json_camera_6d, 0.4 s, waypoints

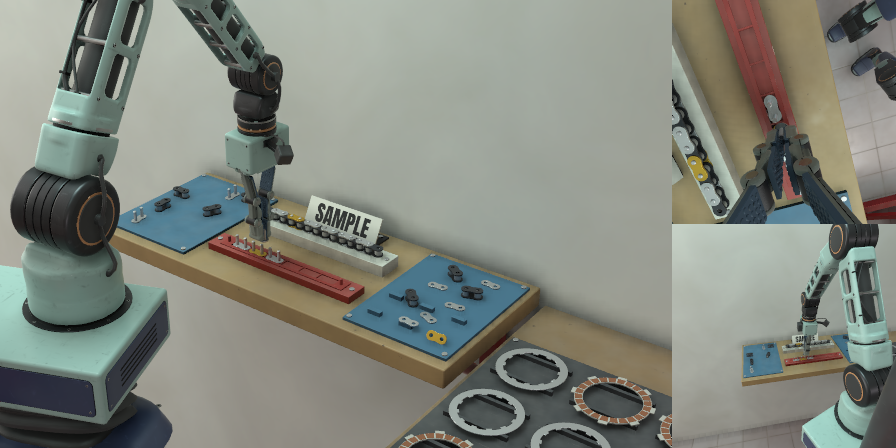R -130 6 1910, -1 88 47, -63 36 -68, 4. Base. Camera 1846, 0 -89 -47
{"arm": {"position": [-0.130, 0.006, 1.910], "rotation": [0.773, 0.302, -0.558, -0.634, 0.361, -0.684], "gripper": 0.004}, "base": [0.000, 0.000, 0.000]}

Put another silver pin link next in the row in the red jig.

{"arm": {"position": [-0.076, 0.039, 1.888], "rotation": [0.793, 0.279, -0.541, -0.609, 0.370, -0.702], "gripper": 0.001}, "base": [0.000, 0.000, 0.000]}
